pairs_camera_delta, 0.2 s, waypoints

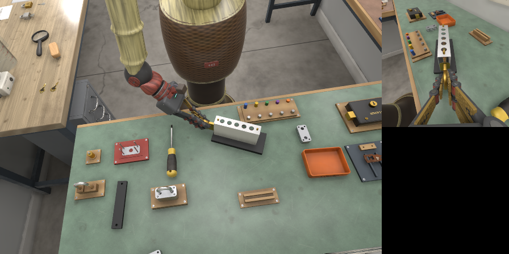R 46 -15 812, 72 52 45, -33 84 -44, 8. Base. Camera 753, -9 -49 -87

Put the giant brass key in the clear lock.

position x=+4 y=+1 z=+0 rotation rx=+0.0 ry=+0.3 rz=-0.2 grip=-8 | base forward=+0 left=+0 turn_left=+0.0
